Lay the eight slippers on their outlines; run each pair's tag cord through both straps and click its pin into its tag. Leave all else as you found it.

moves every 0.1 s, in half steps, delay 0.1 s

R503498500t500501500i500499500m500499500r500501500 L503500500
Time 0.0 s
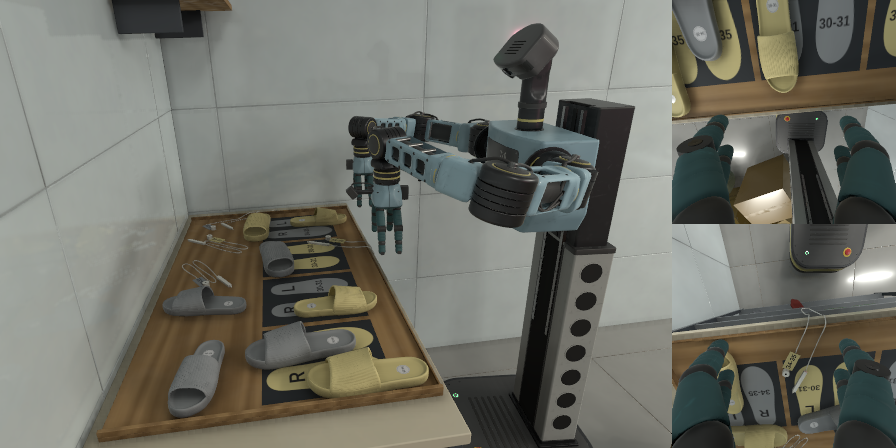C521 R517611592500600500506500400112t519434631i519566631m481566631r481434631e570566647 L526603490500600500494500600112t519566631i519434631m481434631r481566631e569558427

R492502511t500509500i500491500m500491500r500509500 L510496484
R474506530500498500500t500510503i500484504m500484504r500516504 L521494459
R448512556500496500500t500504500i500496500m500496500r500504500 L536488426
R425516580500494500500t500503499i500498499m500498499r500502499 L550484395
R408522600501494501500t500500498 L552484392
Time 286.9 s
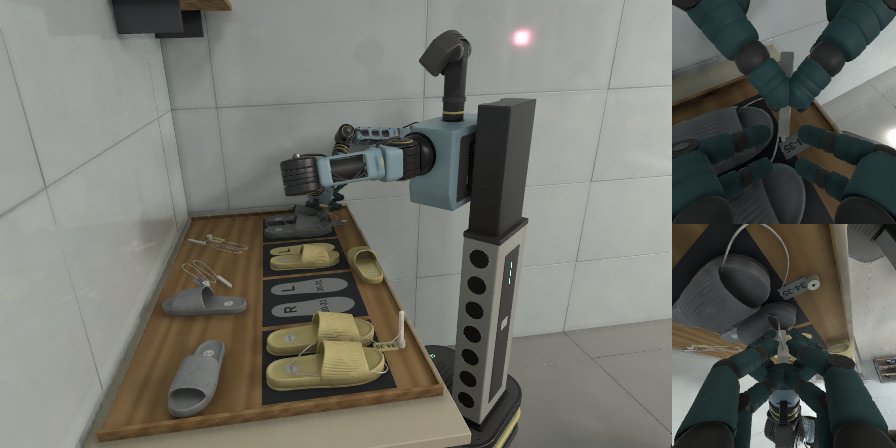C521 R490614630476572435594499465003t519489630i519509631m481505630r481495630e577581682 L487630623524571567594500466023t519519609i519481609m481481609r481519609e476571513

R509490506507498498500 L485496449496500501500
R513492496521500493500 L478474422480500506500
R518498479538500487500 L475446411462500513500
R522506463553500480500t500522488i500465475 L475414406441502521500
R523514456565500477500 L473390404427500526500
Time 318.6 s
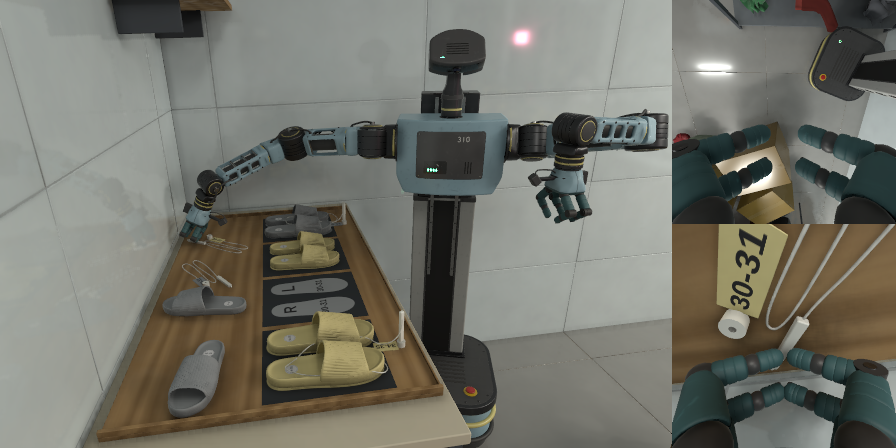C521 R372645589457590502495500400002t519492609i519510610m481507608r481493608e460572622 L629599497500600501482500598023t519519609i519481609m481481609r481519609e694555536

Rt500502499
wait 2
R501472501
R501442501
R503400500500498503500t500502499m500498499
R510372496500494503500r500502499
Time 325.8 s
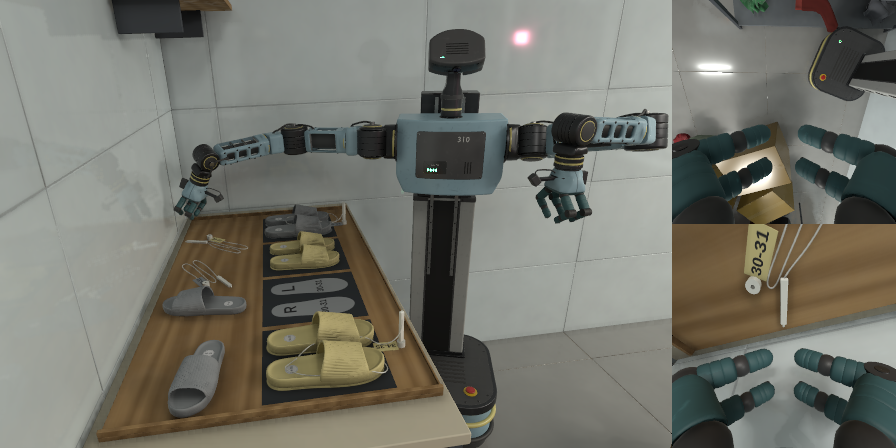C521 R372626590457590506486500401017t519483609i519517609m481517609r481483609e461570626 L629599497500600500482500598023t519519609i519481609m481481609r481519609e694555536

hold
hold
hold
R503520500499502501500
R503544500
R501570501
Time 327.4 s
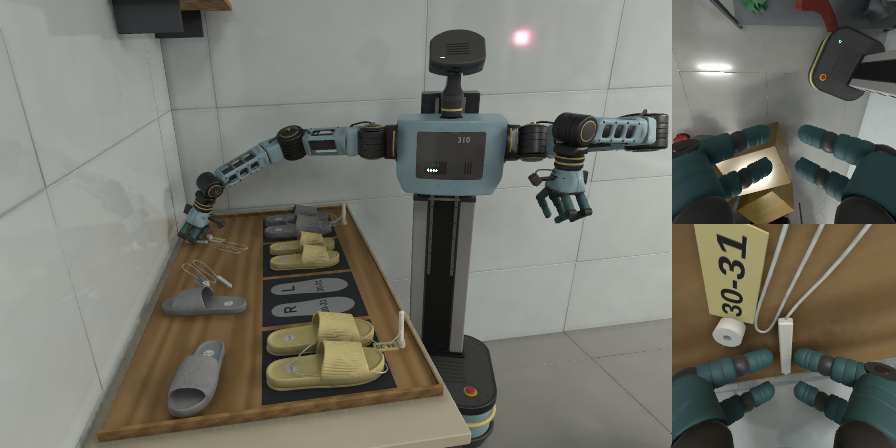C521 R371646590457590507484500401017t519483609i519517609m481517609r481483609e459571620 L629599497500600500482500598023t519519609i519481609m481481609r481519609e694555536

R501494501t500500501
Ri500501501
hold
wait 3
Rt500505500i500495500m500495500r500505500
hold
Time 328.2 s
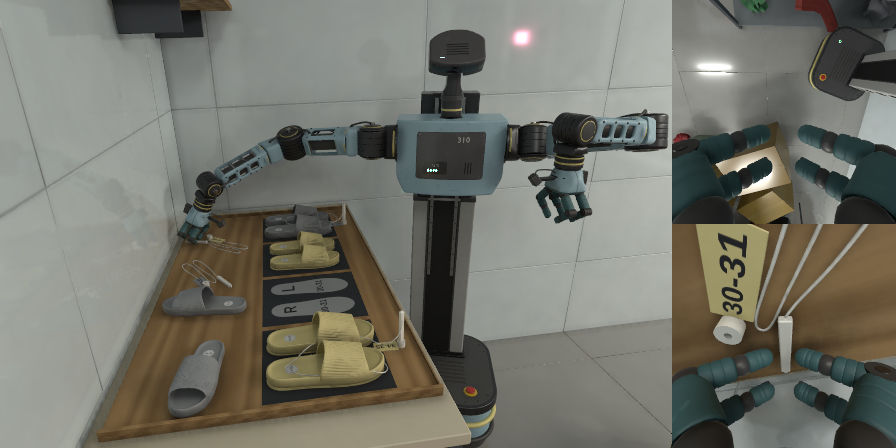C521 R371646590457590507484500401018t519483610i519517610m481517609r481483609e459571620 L629599497500600500482500598023t519519609i519481609m481481609r481519609e694555536

Rt500506500i500494500m500495500r500505500
Rt500506500i500494500m500495500r500505500
Rt500505500i500495500m500495500r500505500
Rt500502500i500499500m500495500r500505500
Rt500499499i500500499m500495500r500505500
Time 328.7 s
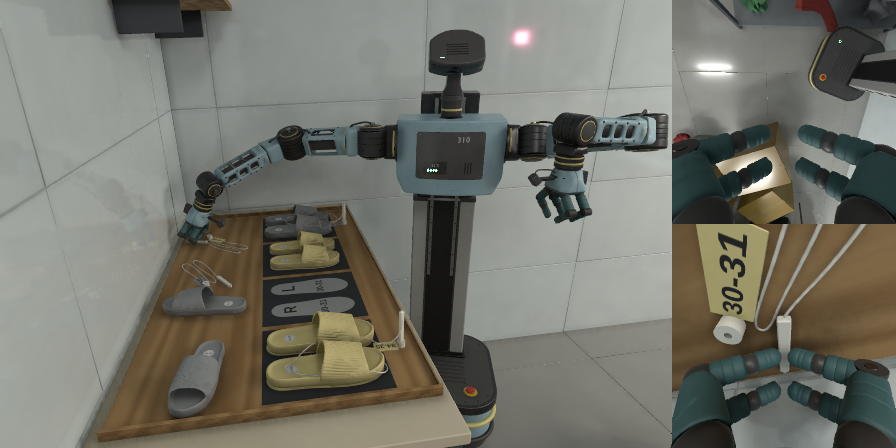C521 R371646590457590507484500401004t519491610i519511610m481510609r481490609e459571620 L629599497500600501482500598023t519519609i519481609m481481609r481519609e694555536

Rt500502499i500498499m500499500r500501500
Rt500504498i500495497m500499498r500502498
Rt500504498i500494497m500498497r500502497
Rr500503497
Rt500503498
hold
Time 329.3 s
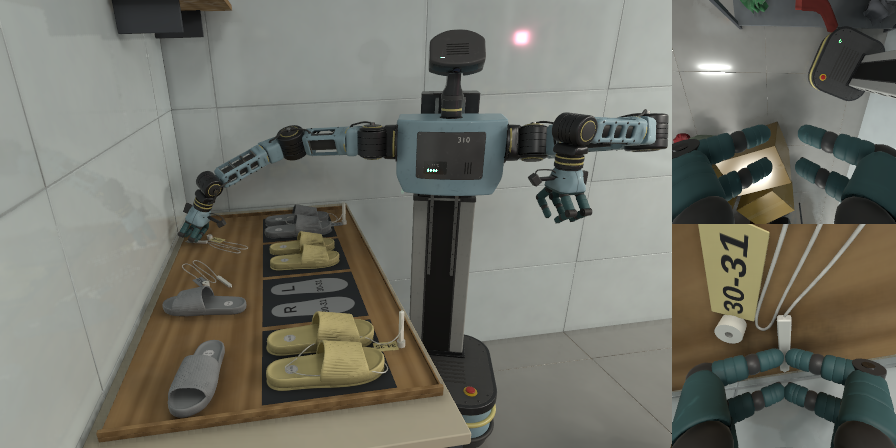C521 R372646590457590507484500401000t519492609i519509609m481507608r481494608e459571620 L629599497500600500482500598023t519519609i519481609m481481609r481519609e694555536

hold
R501500501
hold
hold
hold
R501498501
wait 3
Ri500497499m500498499
Rt500501499i500499499m500499499r500501499
Rt500499500i500501500m500501500r500499500
Rt500497500i500503500m500503500r500497500
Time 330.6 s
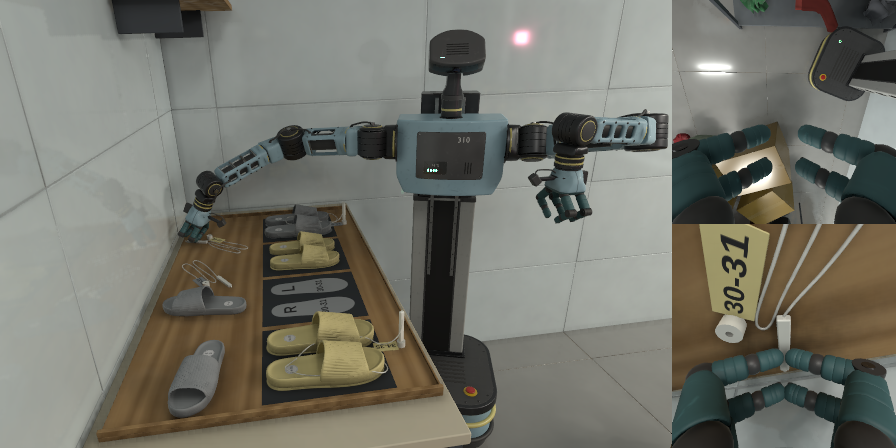C521 R372645590457590507484500401001t519492609i519509609m481507608r481494608e460571620 L629599497500600500482500598023t519519609i519481609m481481609r481519609e694555536

Rt500495500i500505500m500505500r500495500
Rt500492500i500509500m500508500r500491500
Ri500506500m500507501r500492501
hold
Rt500498500m500503501
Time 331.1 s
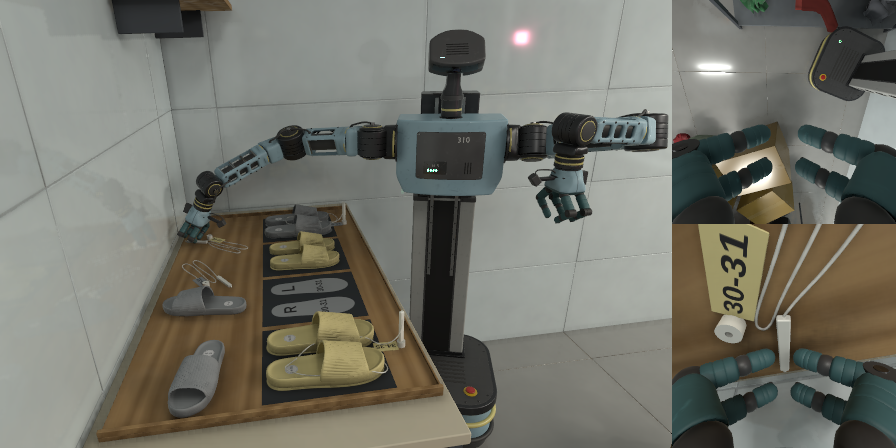C521 R372646590457590507484500401016t519484609i519516609m481515608r481485608e460571620 L629599497500600501482500598023t519519609i519481609m481481609r481519609e694555536

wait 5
R503498503
hold
hold
hold
Rt500505500i500495500m500495500r500505500
hold
Rt500505500
Rt500505500i500495500m500495500r500505500
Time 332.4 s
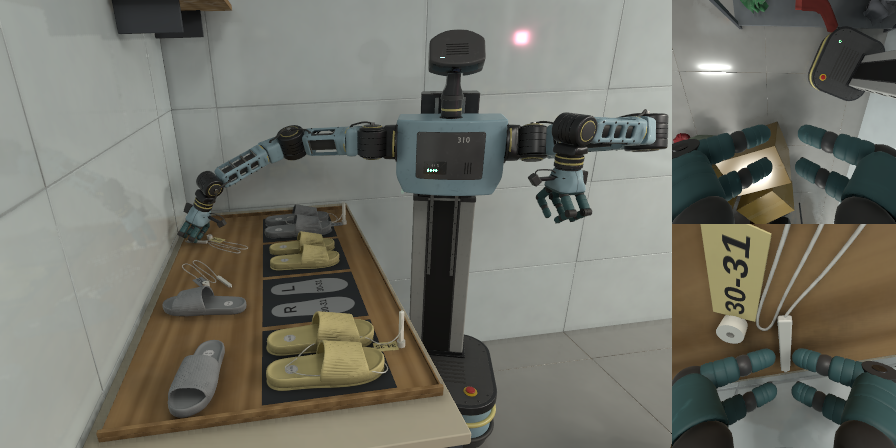C521 R372646590457590507484500401012t519486609i519514609m481514609r481486609e460571621 L629599497500600501482500598023t519519609i519481609m481481609r481519609e694555536

Rt500505500i500495500m500495500r500505500
Rt500505500i500495500m500495500r500505500
Rt500505500i500495500m500495500r500505500
Rt500501500i500499500m500499500r500501500
Rt500502498i500497497m500498498r500502498
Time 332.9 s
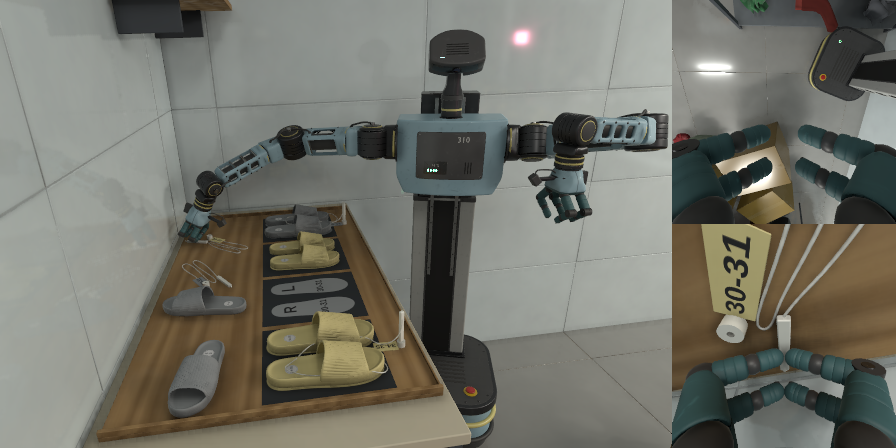C521 R372645590457590507484500401000t519492609i519509609m481507609r481493609e460571621 L629599497500600500482500598023t519519609i519481609m481481609r481519609e694555536

Ri500496496m500498497r500502497
Rt500503498i500495497m500497498r500503498
hold
hold
R501492501
R503482500
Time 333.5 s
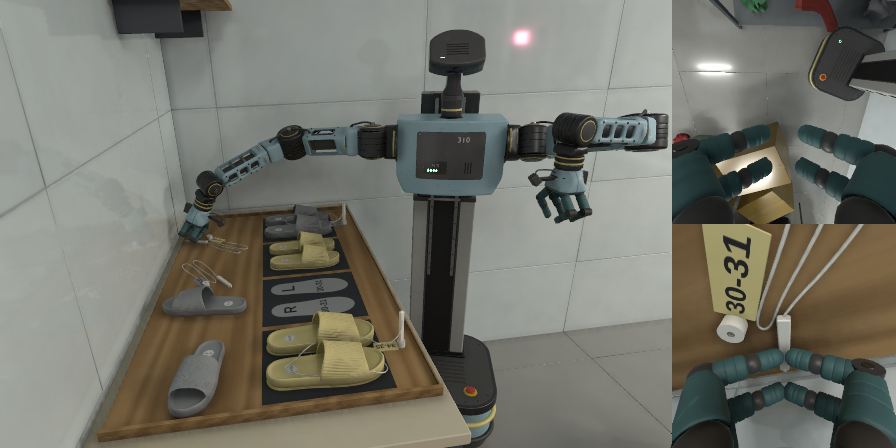C521 R372645590457590507484500401000t519492609i519509609m481506608r481494608e460571621 L629599497500600501482500598023t519519609i519481609m481481609r481519609e694555536

R508468497
R517456494t500502498i500497497m500499499r500501499
R521450495
R521452495
R516466498t500502499i500496498
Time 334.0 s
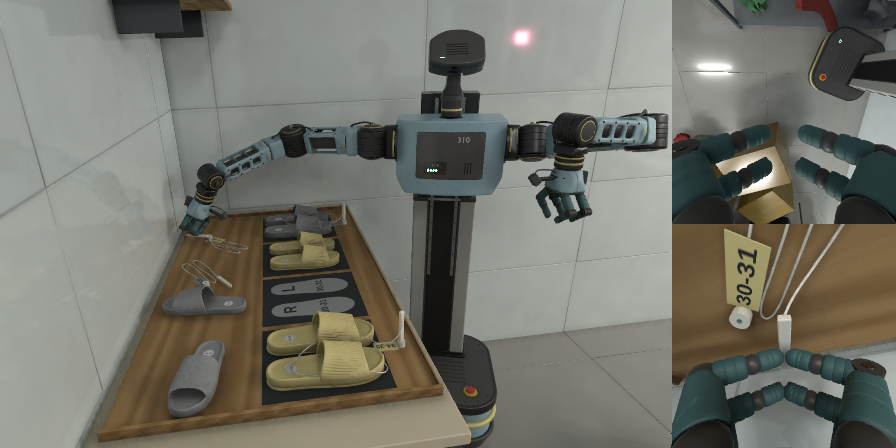C521 R374638589457590507484500401000t519492609i519509609m481507608r481493608e461570624 L629599497500600501482500598023t519519609i519481609m481481609r481519609e694555536

hold
hold
hold
R503472500
R506442497500498500500
R522408483500484500500
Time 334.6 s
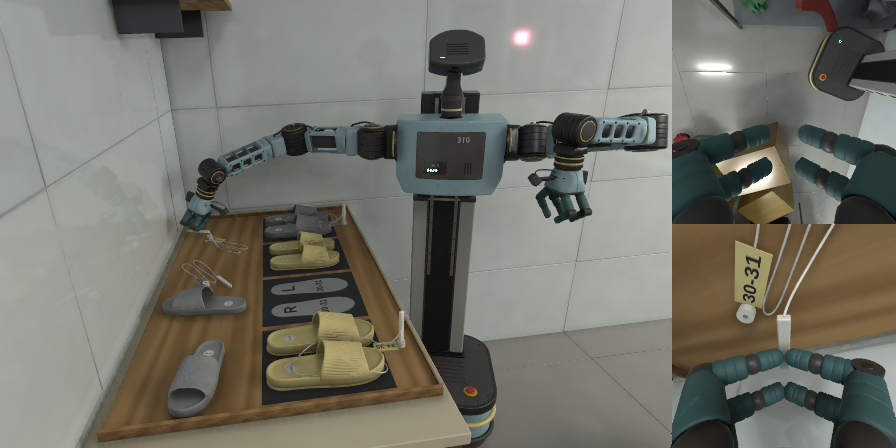C521 R375635589457590507484500401000t519492609i519509609m481507608r481493608e462569627 L629599497500600501482500598023t519519609i519481609m481481609r481519609e694555536

R545396463500466500500e519496535
R574416435500442500500e525502546
R596448412500424500500e526506545
R610476398500410500500m500498499r500502499e525504541
R617492391500404500500t500503498i500496497e519504529
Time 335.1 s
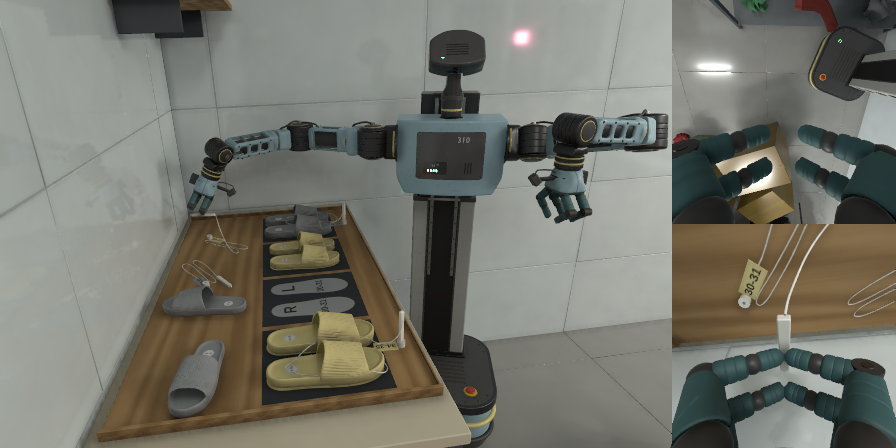C521 R385618579456590495512500401000t519492609i519509609m481507608r481493608e466569634 L629599497500600501482500598023t519519609i519481609m481481609r481519609e694555536

R620498388499402499500i500495497m500497498r500503498e510506515
R622500387499402499500e501510501
R622500387499402499500e494506492
R620500385499402499500e486504478
R620500385499402499500e480508466
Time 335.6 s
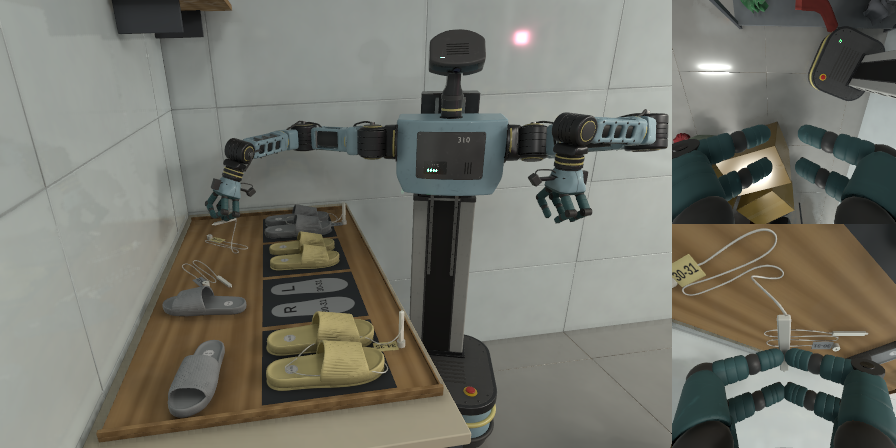C521 R410617555469590469572501431000t519492609i519509610m481506608r481494608e468570637 L629599497500600501482500598023t519519609i519481609m481481609r481519609e694555536

R622498384500400497500
R620498385500400497500
R619498384499400499500
R620498382499402499500
R619502384499402499500
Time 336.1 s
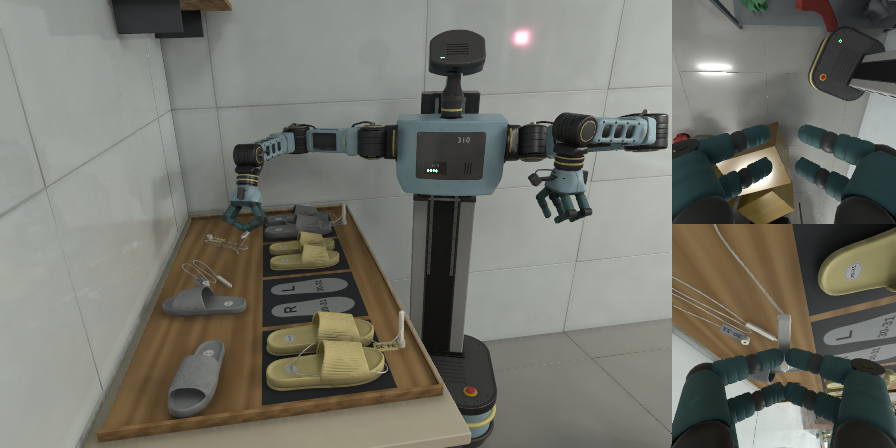C521 R434617531497590457600500494000t519492609i519509610m481506608r481494608e462570626 L629599497500600500482500598023t519519609i519481609m481481609r481519609e694555536

R615522388499408499500
R603548400499416499500
R575588428499440499500
R545618460499464499500
R520620486
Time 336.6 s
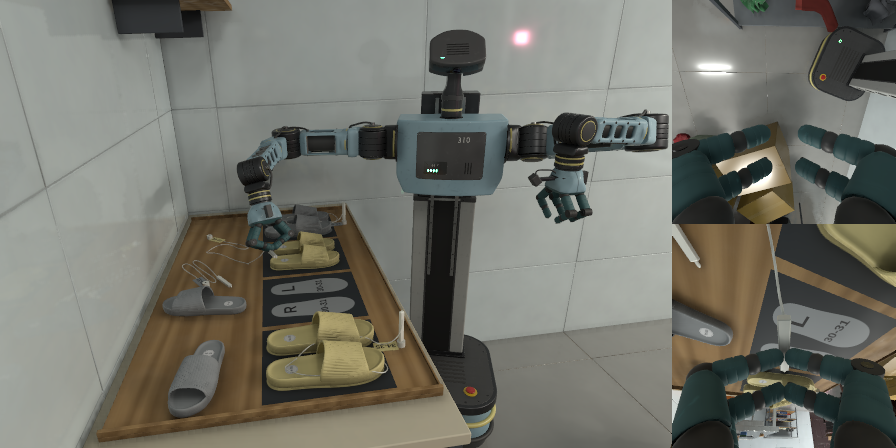C521 R455622510522590463586500550000t519492609i519509610m481506608r481494608e456569604 L629599497500600500482500598023t519519609i519481609m481481609r481519609e694555536

R507602498
R503574503
R503550503
R503528503
Rt500502499i500496497m500499499r500502499
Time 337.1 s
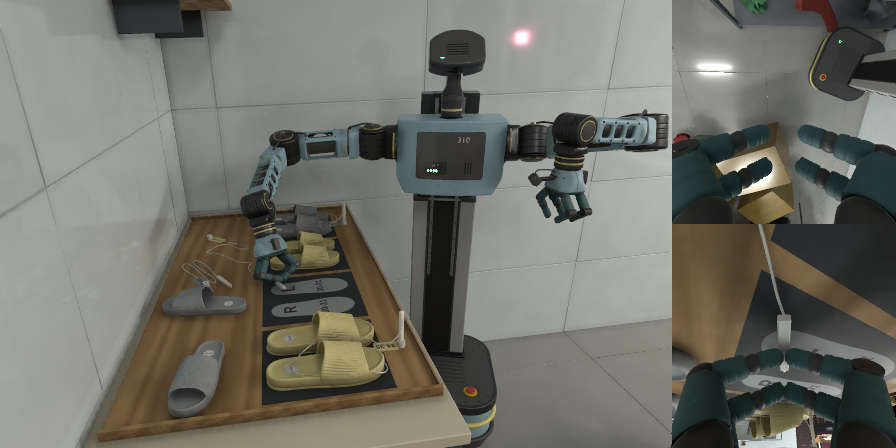C521 R459644507527590465580499559000t519492609i519509610m481506608r481494608e456571598 L629599497500600500482500598023t519519609i519481609m481481609r481519609e694555536

Rr500501499
R501500501
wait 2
Rt500501500i500498499m500499500r500501500
Rt500500501i500500501m500500501r500501500
Rt500498500i500502500m500502500r500498500
Rt500495500i500505500m500504500r500496500
Rt500488500i500512500m500510500r500489500
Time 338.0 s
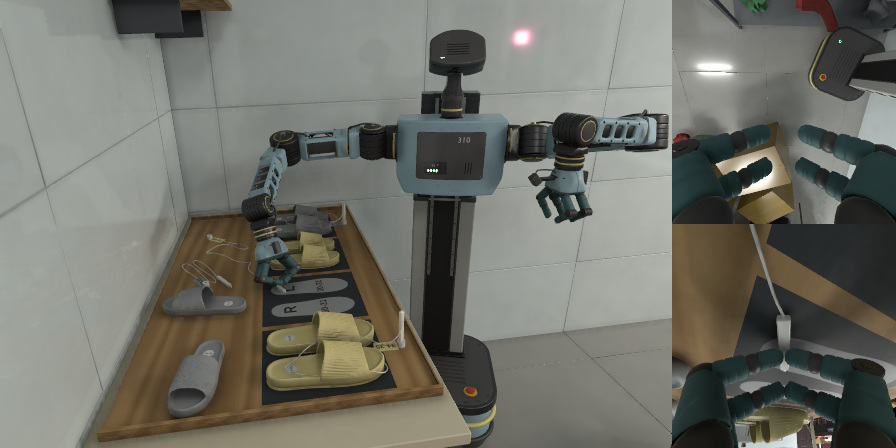C521 R459645507526590465581500559001t519491610i519509610m481508609r481493609e456571598 L629599497500600500482500598023t519519609i519481609m481481609r481519609e694555536

Rt500489499m500510500r500489500
Rt500493499i500506499m500508500
Rt500498499
Rr500498500
Rt500501500
hold
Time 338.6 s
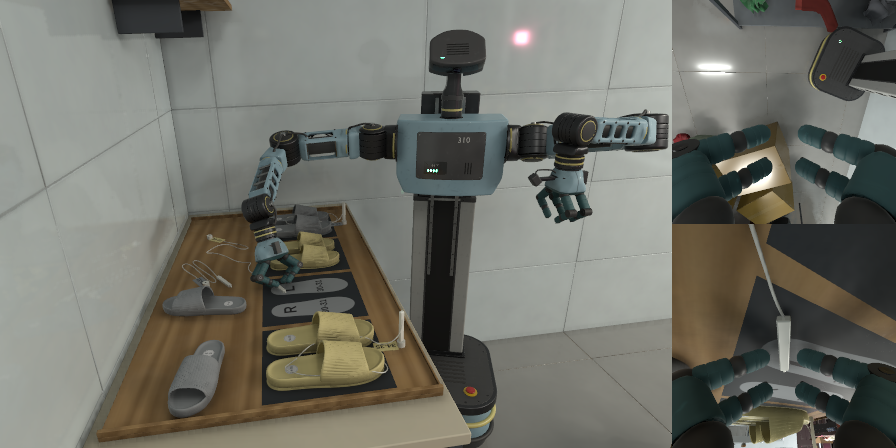C521 R459646507526590465581500559022t519481609i519519609m481519609r481481609e456571598 L629599497500600501482500598023t519519609i519481609m481481609r481519609e694555536

hold
R501472501t500494501i500506501m500507501r500494501
R500440503
R497400506500502500500i500506501
R492376514501510499500
R468380541506532494500t500499500
R443404573511558491500r500499500
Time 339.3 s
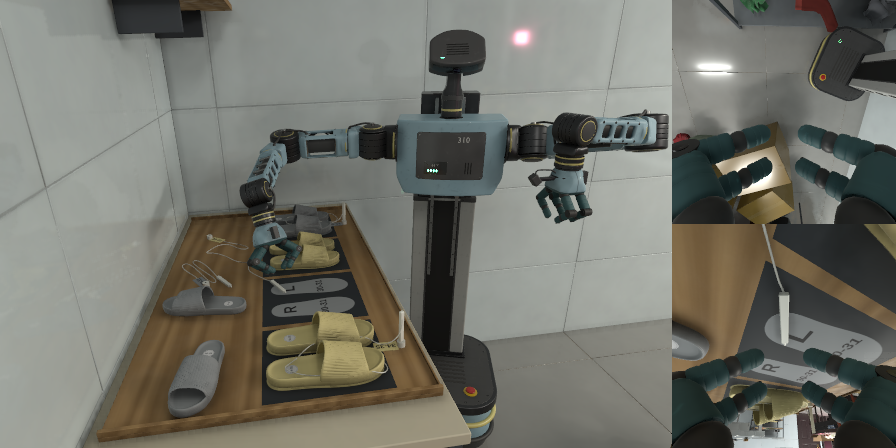C521 R459632507526590464582500558033t519475610i519525610m481525610r481476610e456570602 L629599497500600501482500598023t519519609i519481609m481481609r481519609e694555536

R419442603515582487500e515504593 Le499498499
R408470620518596484500e521510596
R403490626520602483500e525510592
R400498629520604483500e528508580
R398500627520604483500e528504569
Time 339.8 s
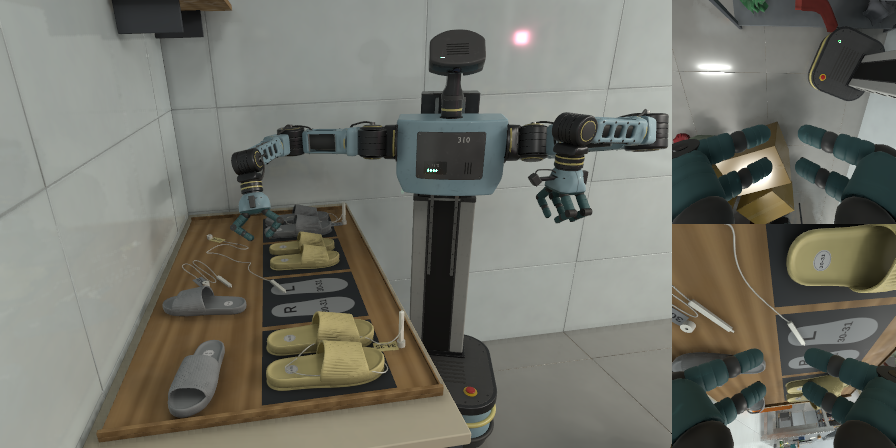C521 R443619527513592462599488506034t519475610i519525610m481525610r481475610e459570620 L629599497500600501482500598023t519519609i519481609m481481609r481519609e694555536

R398500627520606483500e526502559
R397500629521606484500e520496542
R397500629521606484500e517492534
R397500629521606484500e510494518
R397500629521606484500
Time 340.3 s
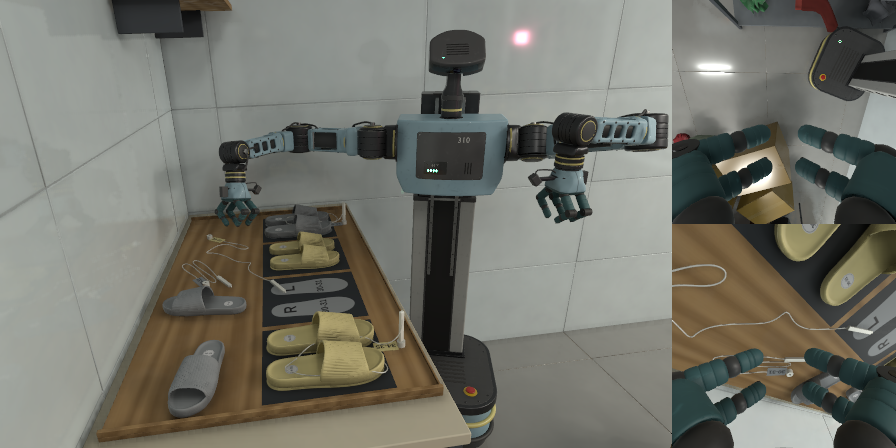C521 R421619553499596471574481435034t519475610i519525610m481525610r481475610e464570632 L629599497500600501482500598023t519519609i519481609m481481609r481519609e694555536

R397500629521606484500
R397498629521606484500
R397498629522606486500
R398502624521604487500
R404520616520596488500
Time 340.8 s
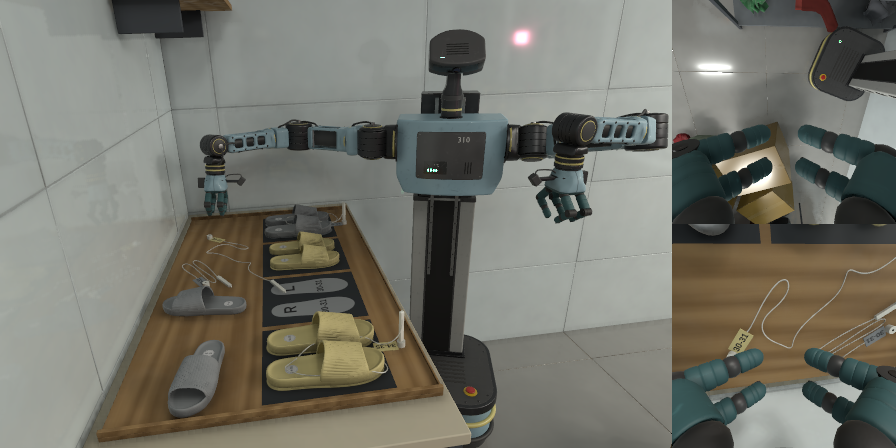C521 R399620579496599488506488401034t519475610i519525610m481525610r481475610e464567630 L629599497500600500482500598023t519519609i519481609m481481609r481519609e694555536

R418540601517584488500
R447554571513558493500
R472556540
R492538517
R499518507
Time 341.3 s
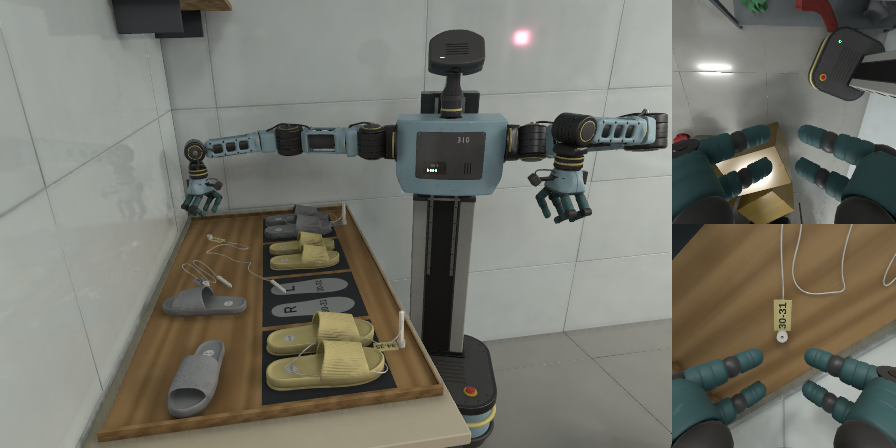C521 R384628598501600499455500411034t519475610i519525610m481525610r481475610e458568615 L628599497500600500482500598023t519519609i519481609m481481609r481519609e694555536

hold
hold
hold
R501520501
R503542503501502501500
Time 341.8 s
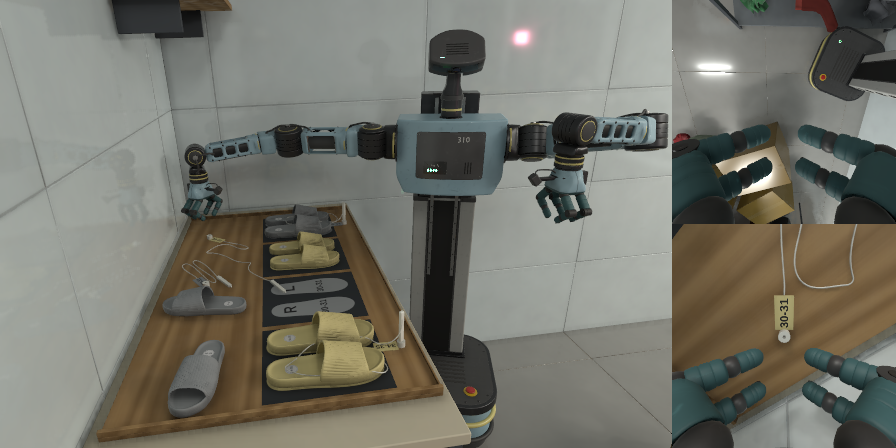C521 R383630598500600500454500411034t519475610i519525610m481525610r481475610e458568615 L629599497500600500482500598023t519519609i519481609m481481609r481519609e694555536

R503566503
R504578504
R503570503
R501556504499500501500
R501538501
